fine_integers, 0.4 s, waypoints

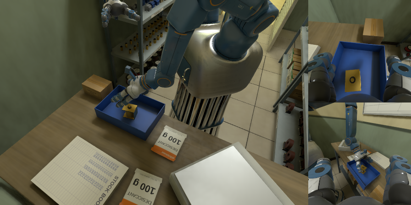R 459 -82 341, -10 98 -17, 99 11 5, 115, tips 0 -72 116, 15 70 117, -15 70 117. L 499 136 128, 64 -44 -63, -57 -82 0, 110, tips 0 68 116, 15 -65 118, -15 -65 118. Camera 548 698 660, -21 -64 -74, -96 28 3
45869,-8168,34118,-12165,-14252,-10909,11460,0,-7162,11576,1524,7044,11744,-1524,7044,11744,49927,13643,12790,25021,-7759,11970,11035,0,6756,11637,1549,-6529,11818,-1492,-6548,11817

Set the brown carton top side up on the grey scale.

45896,-8160,34098,-12170,-14251,-10909,11460,0,-7162,11576,1524,7043,11744,-1524,7043,11744,55108,5417,13290,25182,-9819,9825,11460,0,7176,11515,1549,-7029,11718,-1492,-7048,11718
